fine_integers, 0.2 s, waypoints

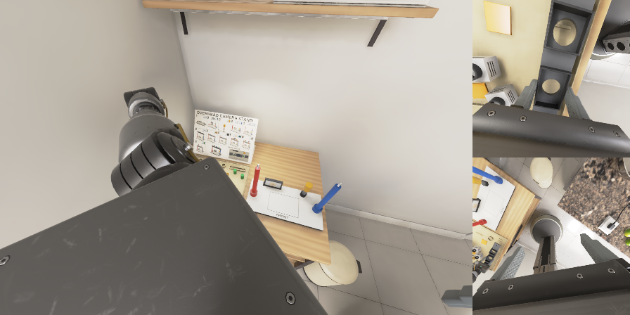R 351 -159 536, 0 0 -100, 0 -100 0, 110. L 83 497 65, 0 0 -100, -76 -65 0, 53. Base. Head 58 49. Camera 92 68 833, 35 56 -75, 85 -53 0
35135,-15928,53619,-31414,-3,9,11000,8296,49706,6495,28530,-13129,69,5319,0,0,0,10083,8483

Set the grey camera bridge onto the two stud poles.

35172,-15978,53597,-31404,-4,7,11000,10918,47125,9578,28622,-13003,-51,4329,-1,4,6,10065,8487
